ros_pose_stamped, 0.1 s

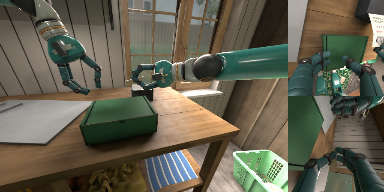R 573 -62 158, 62 76 -22, 15 16 98, 0, tips 0 -6 144, 12 7 146, -12 6 146. L 529 94 146, 0 -36 -93, 6 -93 36, 26, tips 0 22 145, 12 -21 147, -12 -20 146. Base. Head -11 23. Camera 196 -18 241, 90 -18 -39, -20 -98 0
right_pose: {position: {x: 0.5725, y: -0.0624, z: 0.1576}, orientation: {x: 0.265, y: 0.735, z: 0.589, w: 0.207}}
right_gripper: {position: 0.0000}
right_thumb: {thumb_x: 0.0000, thumb_y: -0.0060, thumb_z: 0.1439}
right_index: {index_x: 0.0115, index_y: 0.0066, index_z: 0.1457}
right_middle: {middle_x: -0.0115, middle_y: 0.0063, middle_z: 0.1458}
left_pose: {position: {x: 0.5295, y: 0.0937, z: 0.1463}, orientation: {x: 0.982, y: 0.029, z: -0.006, w: 0.185}}
left_gripper: {position: 0.0257}
left_thumb: {thumb_x: 0.0000, thumb_y: 0.0223, thumb_z: 0.1453}
left_index: {index_x: 0.0115, index_y: -0.0208, index_z: 0.1468}
left_middle: {middle_x: -0.0115, middle_y: -0.0204, middle_z: 0.1465}
base: {forward: 0.0000, left: 0.0000, turn_left: 0.000}
head: {pan: -0.198, tilt: 0.398}

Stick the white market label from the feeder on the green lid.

right_pose: {position: {x: 0.5303, y: -0.0375, z: 0.1575}, orientation: {x: 0.261, y: 0.739, z: 0.591, w: 0.192}}
right_thumb: {thumb_x: 0.0000, thumb_y: 0.0057, thumb_z: 0.1377}
right_index: {index_x: 0.0115, index_y: -0.0034, index_z: 0.1412}
right_middle: {middle_x: -0.0115, middle_y: -0.0026, middle_z: 0.1420}
left_pose: {position: {x: 0.5296, y: 0.0938, z: 0.1465}, orientation: {x: 0.982, y: 0.029, z: -0.006, w: 0.185}}
left_gripper: {position: 0.0262}
left_thumb: {thumb_x: 0.0000, thumb_y: 0.0224, thumb_z: 0.1460}
left_index: {index_x: 0.0115, index_y: -0.0211, index_z: 0.1469}
left_middle: {middle_x: -0.0115, middle_y: -0.0207, middle_z: 0.1466}
